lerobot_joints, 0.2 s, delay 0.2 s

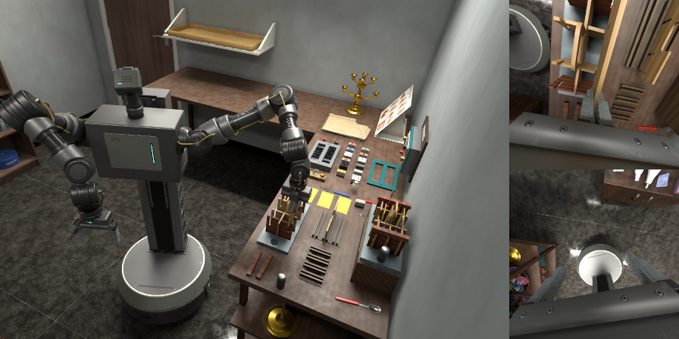R joints 133 -4 -134 110 -34 27 -159, 455 -35 161, 0 0 -100, 0 -100 0, 110. L joints 21 123 -44 110 -61 22 -105, 238 664 169, 0 0 -100, 38 93 0, 5. Torso joints 653. Base. Camera 1221 489 1063, -81 0 -58, -4 100 6
{"right_j1.pos": 132.6, "right_j2.pos": -4.3, "right_j3.pos": -133.7, "right_j4.pos": 109.8, "right_j5.pos": -33.8, "right_j6.pos": 26.8, "right_j7.pos": -159.3, "right_grip.pos": 100, "left_j1.pos": 21.4, "left_j2.pos": 122.8, "left_j3.pos": -44.4, "left_j4.pos": 109.9, "left_j5.pos": -61.3, "left_j6.pos": 22.0, "left_j7.pos": -105.0, "left_grip.pos": 5, "t1.pos": 653.2, "forward.pos": 0.0, "left.pos": 0.0, "turn_left.pos": 0.0}

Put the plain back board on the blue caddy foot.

{"right_j1.pos": 132.6, "right_j2.pos": -4.3, "right_j3.pos": -133.7, "right_j4.pos": 109.9, "right_j5.pos": -33.8, "right_j6.pos": 26.7, "right_j7.pos": -159.3, "right_grip.pos": 100, "left_j1.pos": 21.4, "left_j2.pos": 121.8, "left_j3.pos": -45.4, "left_j4.pos": 110.1, "left_j5.pos": -60.6, "left_j6.pos": 20.7, "left_j7.pos": -104.7, "left_grip.pos": 0, "t1.pos": 653.2, "forward.pos": 0.0, "left.pos": 0.0, "turn_left.pos": 0.0}
